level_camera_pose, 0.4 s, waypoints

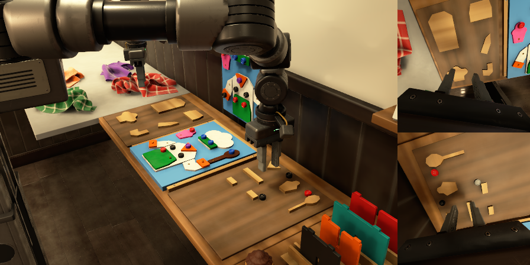R 141 538 806, -1 100 0, -88 -1 -47, 29. L -220 459 1225, 0 100 0, 6 0 -100, 41. Base. Camera 607, -3 48 88, 100 6 0
R535635451499600500412499453029 L445615556500600500506500400041 B500500500

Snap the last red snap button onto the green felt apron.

R557638439500600500413500451029
